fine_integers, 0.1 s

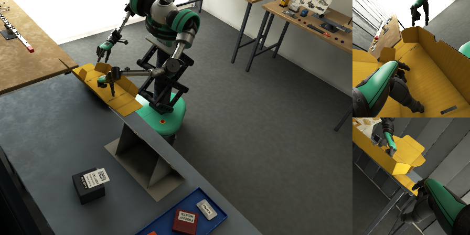R 405 -195 810, 51 16 -85, 81 25 53, 53, tips 15 1 125, 14 94 125, 6 44 74, -10 40 66, -21 39 59. L 567 73 813, 1 -1 -100, -1 100 -1, 74, tips 15 15 121, 15 -104 124, 6 -44 74, -10 -40 66, -21 -39 60. Base. Camera 1420 1293 2059, -57 -43 -70, -69 71 12
40536,-19547,81031,16276,22064,6438,5252,1467,111,12484,1444,9359,12534,612,4366,7392,-1002,4036,6612,-2104,3938,5925,56697,7337,81251,-114,31285,-217,7390,1473,1510,12139,1526,-10377,12388,598,-4383,7437,-1003,-4042,6604,-2149,-3945,6015,0,0,0

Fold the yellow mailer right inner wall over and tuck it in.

39491,-20521,77263,16517,21049,6825,6858,1567,-1189,12284,1544,10559,12334,613,4367,7385,-987,3991,6573,-2148,3960,5900,56611,7634,79605,-83,31393,-21,5916,1383,678,12350,1702,-9146,12691,613,-4392,7515,-1006,-4048,6601,-2161,-3989,6068,-8,-3,1
